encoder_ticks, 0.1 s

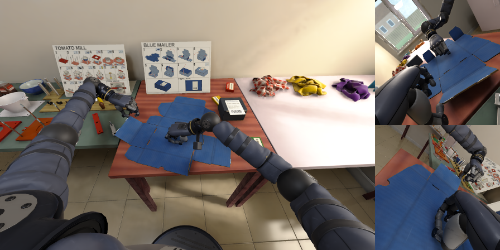R joints 55 4 -68 79 77 -54 -33, 472 187 0, 0 24 -97, -2 97 24, 0, tips 16 39 105, 19 50 107, 6 43 68, -10 41 61, -21 40 55. L joints 54 48 -29 41 107 -107 -100, 535 425 44, 1 -34 -94, -2 94 -34, 25, tips 16 -19 106, 16 -74 107, 6 -44 74, -10 -40 66, -21 -39 60. Torso joints 611. Base. Camera 123 21 523, 66 19 -73, 28 -96 0
2672,2099,1275,2950,2920,1438,1674,0,16,39,105,19,50,107,6,43,68,-10,41,61,-21,40,55,2664,2598,1720,2514,3260,829,915,25,16,-19,106,16,-74,107,6,-44,74,-10,-40,66,-21,-39,60,611,0,0,2048

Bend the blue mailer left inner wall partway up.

2653,2094,1275,2925,2935,1453,1639,0,18,40,105,19,50,106,6,43,68,-10,40,62,-21,40,55,2662,2590,1731,2529,3279,822,941,22,19,-22,104,16,-75,108,6,-44,75,-10,-40,66,-22,-39,59,609,0,0,2048
